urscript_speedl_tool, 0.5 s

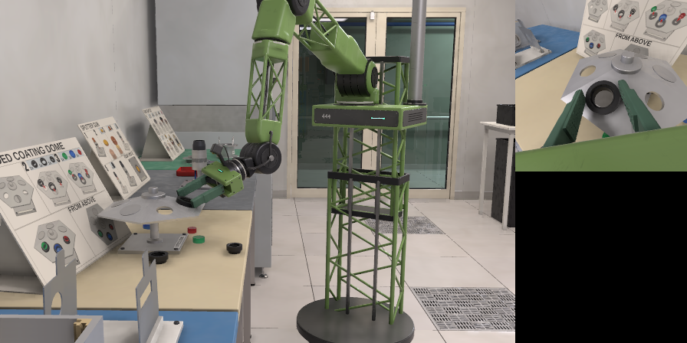R -178 295 1351, -77 36 -53, -62 -21 76, 56. Base. Camera 417, 0 16 99, 100 0 0

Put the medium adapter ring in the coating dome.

speedl(in_tool([0.024, -0.006, -0.021, -0.03, 0.00, 0.01]), a=5)
rq_move(96)
set_base([0.000, 0.000, 0.000])
